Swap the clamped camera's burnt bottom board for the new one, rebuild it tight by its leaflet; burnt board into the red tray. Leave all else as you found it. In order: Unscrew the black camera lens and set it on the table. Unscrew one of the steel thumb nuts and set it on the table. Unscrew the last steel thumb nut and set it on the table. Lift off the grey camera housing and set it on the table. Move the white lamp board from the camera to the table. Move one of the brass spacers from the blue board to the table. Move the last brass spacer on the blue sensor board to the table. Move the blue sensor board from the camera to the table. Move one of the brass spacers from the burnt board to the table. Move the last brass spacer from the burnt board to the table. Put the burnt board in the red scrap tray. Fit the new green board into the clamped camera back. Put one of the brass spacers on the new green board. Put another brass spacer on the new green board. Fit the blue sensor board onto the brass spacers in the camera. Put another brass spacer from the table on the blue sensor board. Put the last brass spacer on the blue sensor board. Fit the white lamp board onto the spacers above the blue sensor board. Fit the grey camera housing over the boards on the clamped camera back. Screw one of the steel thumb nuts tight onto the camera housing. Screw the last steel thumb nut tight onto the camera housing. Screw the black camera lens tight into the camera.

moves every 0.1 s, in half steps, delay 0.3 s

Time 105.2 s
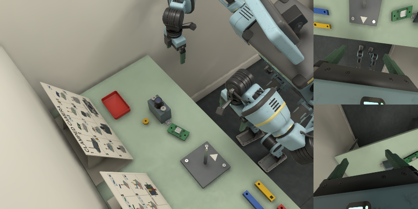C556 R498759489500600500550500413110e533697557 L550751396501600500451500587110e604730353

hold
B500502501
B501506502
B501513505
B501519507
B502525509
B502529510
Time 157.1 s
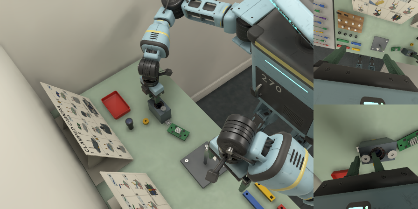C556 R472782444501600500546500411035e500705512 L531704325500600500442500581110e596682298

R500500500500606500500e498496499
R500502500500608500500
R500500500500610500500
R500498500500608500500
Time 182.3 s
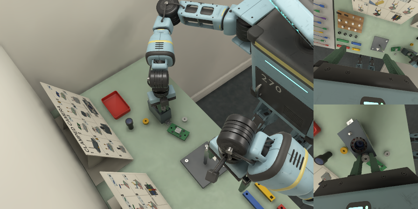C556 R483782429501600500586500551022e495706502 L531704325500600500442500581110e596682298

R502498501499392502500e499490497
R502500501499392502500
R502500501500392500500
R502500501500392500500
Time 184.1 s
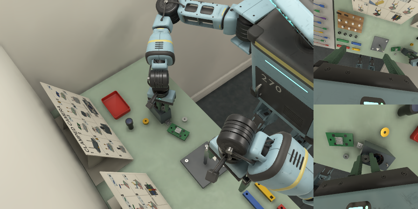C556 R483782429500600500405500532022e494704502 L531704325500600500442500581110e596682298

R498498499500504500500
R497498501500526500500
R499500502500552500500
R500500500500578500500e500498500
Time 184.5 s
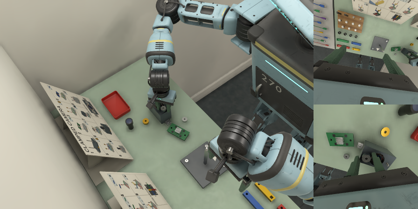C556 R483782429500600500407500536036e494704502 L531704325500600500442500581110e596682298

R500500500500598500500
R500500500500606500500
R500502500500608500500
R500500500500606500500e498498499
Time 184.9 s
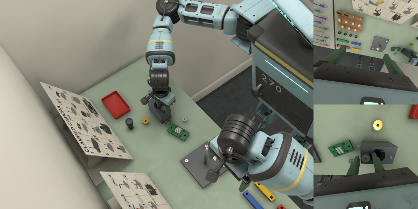C556 R483782429500600500438500578036e494704502 L531704325500600500442500581110e596682298

R500500500500606500500
R500498500500608500500
R500498500500608500500
R500500500500608500500
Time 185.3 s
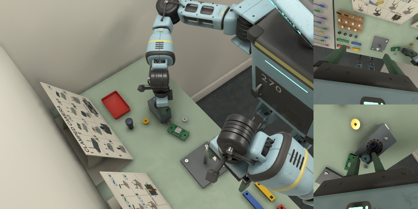C556 R483782429500600500515500599036e494705502 L531704325501600500442500581110e596682298

R500502500500608500500e500500500
R500500500498608499500
R500500500498608499500
R502502501501606498500
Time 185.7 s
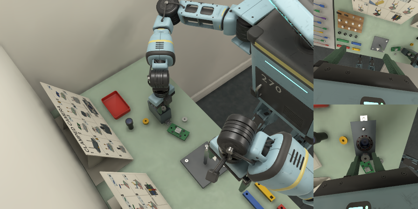C556 R483782429500600500583500556036e495706503 L531704325500600500442500581110e596682298

R500500500501606498500e499500497
R500500500500608500500
R500500500500608500500
R500500500500608500500
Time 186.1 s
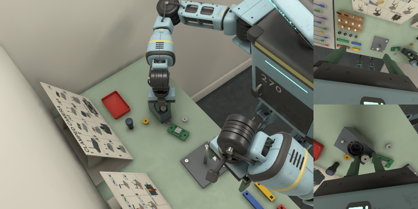C556 R483782429501600500598500478036e495707503 L531704325500600500442500581110e596682298

R500500500500608500500e500500500
R500500500500608500500
R500500500498608499500
R500500500498608499500
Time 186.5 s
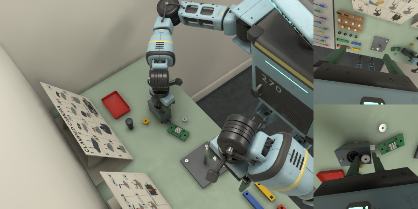C556 R483782429500600500550500413036e495707503 L531704325500600500442500581110e596682298

R500500500500608500500e500498500
R500500500500608500500
R500500500500608500500
R499502502500606500500
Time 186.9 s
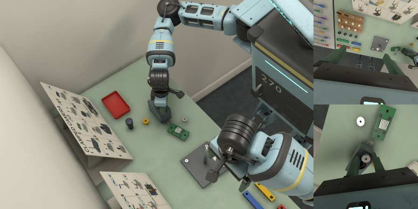C556 R483782429500600500460500408036e495708503 L531704325500600500442500581110e596682298

R500500500500602500500
R500500500500578500500e500498500
R500500500500548500475
R501498498500522500500
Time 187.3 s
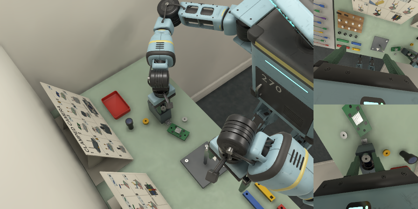C556 R483782429500600500410500456036e495709503 L531704325500600500442500581110e596682298

R500500500500506500500
hold
hold
hold
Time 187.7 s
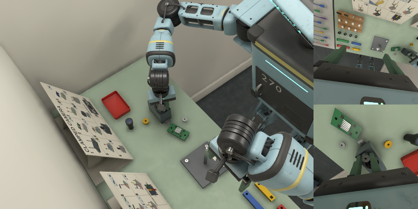C556 R483782429500600500403500477023e495709503 L531704325500600500442500581110e596682298

R502500501500474500500
R502500501500446500500
R502500501500420500500
R502500501500402500500e498494499
R502500501500394500500
R502500501500390500500
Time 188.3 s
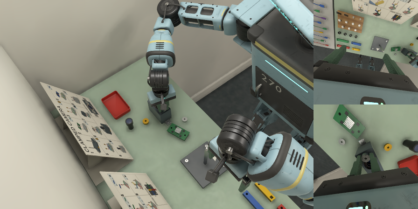C556 R483782429500600500417500444023e495709503 L531704325500600500442500581110e596682298

R504500501500390500500
R504500501500390500500e499492497
R504500501500390500500
R504500501500390500500
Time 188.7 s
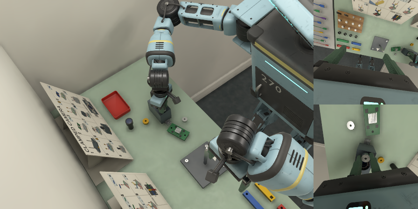C556 R482782429500600500483500401023e495708503 L531704325500600500442500581110e596682298

R504500501500390500500
R504500501502392501500
R504500501502392501500e499492497
R504500501502390501500
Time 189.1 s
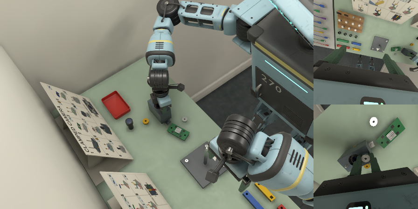C556 R482782429500600500553500415023e495707503 L531704325500600500442500581110e596682298

R504500501502390501500
R503500503502390501500
R501500503502390501500e497494497
R501500503502392501500
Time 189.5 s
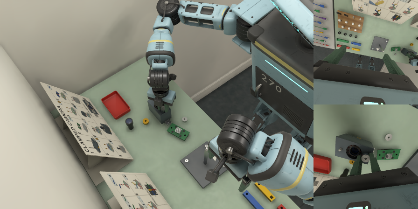C556 R483782429500600499600500491023e495706503 L531704325500600500442500581110e596682298

R501500503502390501500
R501500503502392501500
R502500501500392500500e499492497
R502500501500392500500
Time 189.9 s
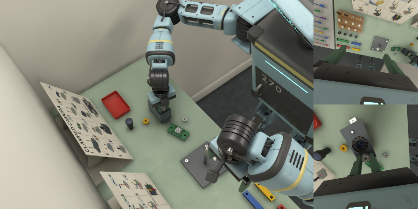C556 R483782429500600500574500568023e495706503 L531704325500600500442500581110e596682298

R502500501500392500500
R502500501500392500500
R502500501500392500500
R502500501499392502500e499492497
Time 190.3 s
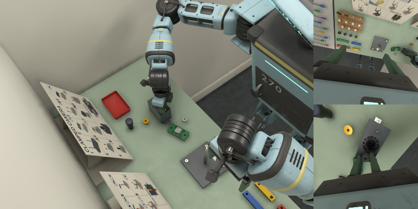C556 R483782429501600500501500600023e494705502 L531704325500600500442500581110e596682298

R502500501499392502500
R502500501500398500500
R502500501500422500500
R502500501500450500500
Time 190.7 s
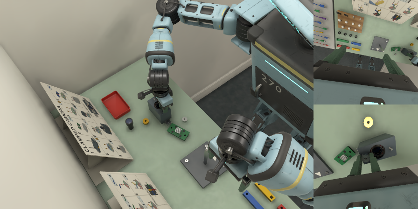C556 R483782429500600500427500568023e494704502 L531704325500600500442500581110e596682298

R502500501502476501500
hold
hold
R503500499500502500513
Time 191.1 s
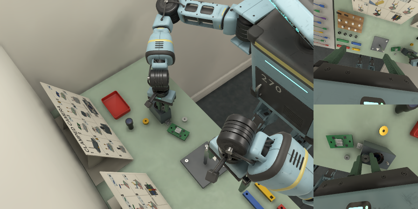C556 R483782429500600500406500533023e494704502 L531704325500600500442500581110e596682298

hold
hold
hold
R498500499500504500500
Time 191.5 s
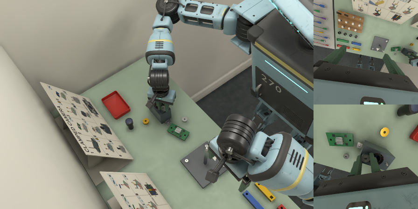C556 R483782429500600500405500532033e494704502 L531704325500600500442500581110e596682298

R497500501500524500500
R500500500500550500500
R500500500500578500500e499496497
R500500500500598500500
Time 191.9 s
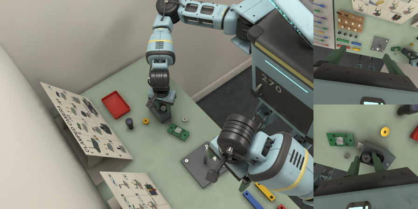C556 R483782429500600500408500540036e494704502 L531704325500600500442500581110e596682298

R500500500500608500500
R500500500500608500500
R500500500500608500500
R500500500500608500500e500498500
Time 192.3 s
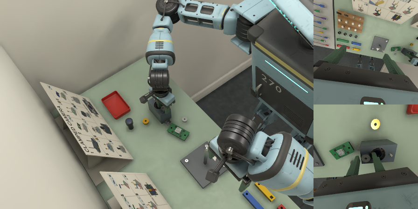C556 R483782429500600500455500589036e494704502 L531704325500600500442500581110e596682298

R500500500500608500500
R500498500498608499500
R501502503500608500500
R500500500500608500500e500500500
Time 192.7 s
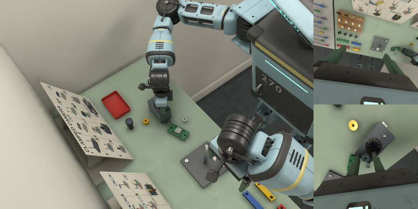C556 R483782429500600500525500597036e494705502 L531704325500600500442500581110e596682298

R501500498501608498500
R500500500500608500500
R500502500500608500500
R498500499498608499500e500500500
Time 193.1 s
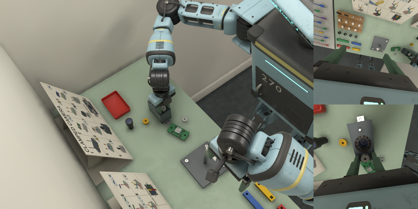C556 R483782429500600500588500548036e495706502 L531704325500600500442500581110e596682298

R500500500498608499500
R500500500500608500500
R500500500500608500500
R500500500500608500500e500500500
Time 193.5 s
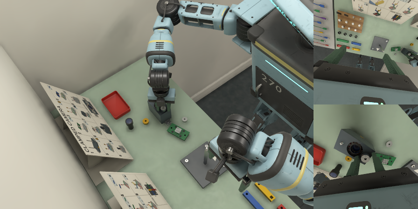C556 R483782429500600500595500467036e495706503 L531704325500600500442500581110e596682298

R500500500500606500500
R500500500500608500500
R500500500498608499500
R500500500498608499500e501500503
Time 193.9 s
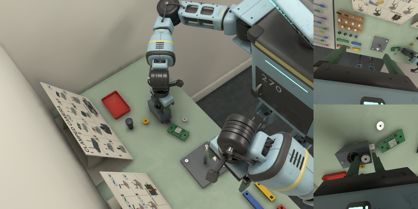C556 R483782429500600500540500408036e495707503 L531704325500600500442500581110e596682298

R500500500500608500500
R500500500500608500500
R500500500500608500500
R500500500500604500500e499498502
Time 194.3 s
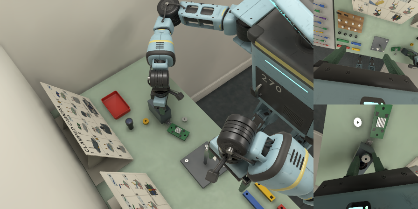C556 R483782429500600500460500408036e495708503 L531704325500600500442500581110e596682298

R500500500500576500500
R500500500500548500500
R500500500498522499500
hold
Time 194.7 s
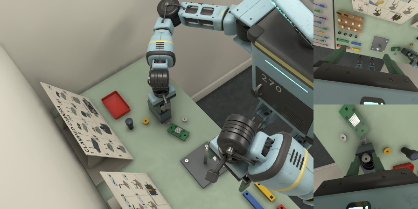C556 R483782429500600500407500463036e495708503 L531704325500600500442500581110e596682298

R500500500500500500500
R500500500500500500475
hold
hold
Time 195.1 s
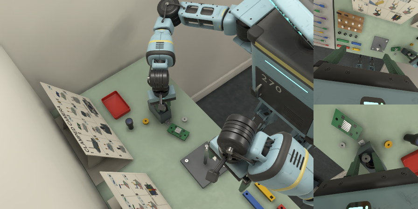C556 R483782429500600500403500477036e495709503 L531704325500600500442500581110e596682298

hold
hold
hold
R502500501502474501500
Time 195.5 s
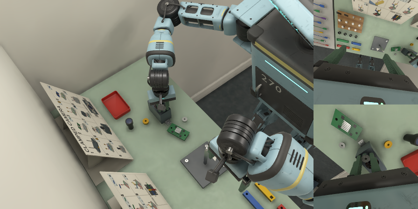C556 R483782429500600500403500477024e495709503 L531704325500600500442500581110e596682298

R502500501502446501500
R502500501500422500500
R502500501500402500500
R502500501500392500500e498492499
R502500501500390500500
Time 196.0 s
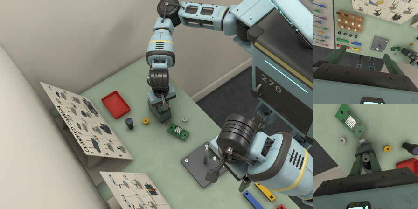C556 R483782429500600500417500444024e495709503 L531704325500600500442500581110e596682298

R502500501500392500500
R502500501500392500500
R502500501500392500500e499492497
R502500501500392500500
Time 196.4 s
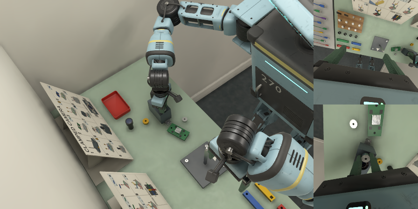C556 R483782429500600500484500401024e495708503 L531704325500600500442500581110e596682298

R502500501500392500500
R502500501500392500500
R502500501500392500500
R502500501499392502500e499492497
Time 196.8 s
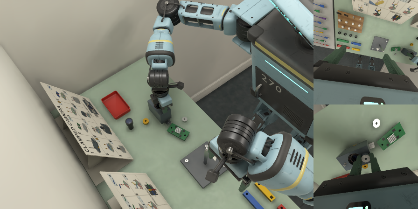C556 R483782429501600500562499421024e495707503 L531704325500600500442500581110e596682298

R502500501499392502500
R502500501500390500500
R502500501502392501500
R502500501502392501500
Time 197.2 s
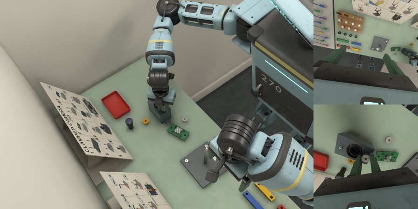C556 R483782429501600500600499492024e495706503 L531704325500600500442500581110e596682298

R502500501500392500500e498492499
R502500501500390500500
R502500501500390500500
R502500501500392500500
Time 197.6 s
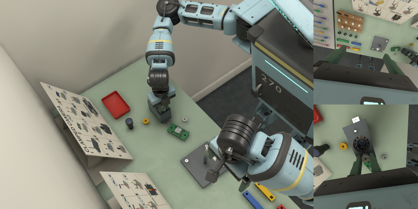C556 R483782429501600500566499575024e494705503 L531704325500600500442500581110e596682298

R502500501499392502500e500492500
R502500501499392502500
R502500501500392500500
R502500501500392500500
